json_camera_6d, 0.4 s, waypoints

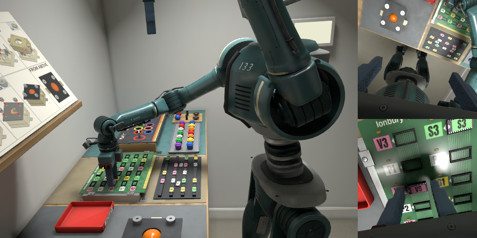R -240 219 1119, 5 94 34, 7 -34 94, 43. L -70 -236 794, 6 94 34, -7 -34 94, 110. Base. Camera 1482, -7 -94 -34
{"right": {"position": [-0.240, 0.219, 1.119], "rotation": [-0.996, 0.027, 0.083, 0.068, -0.339, 0.938], "gripper": 0.043}, "left": {"position": [-0.070, -0.236, 0.794], "rotation": [-0.995, 0.086, -0.047, -0.073, -0.335, 0.939], "gripper": 0.110}, "base": [0.000, 0.000, 0.000]}

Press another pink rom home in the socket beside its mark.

{"right": {"position": [-0.231, 0.207, 1.117], "rotation": [-0.995, 0.034, 0.096, 0.079, -0.335, 0.939], "gripper": 0.043}, "left": {"position": [-0.071, -0.235, 0.795], "rotation": [-0.995, 0.086, -0.047, -0.073, -0.335, 0.939], "gripper": 0.110}, "base": [0.000, 0.000, 0.000]}
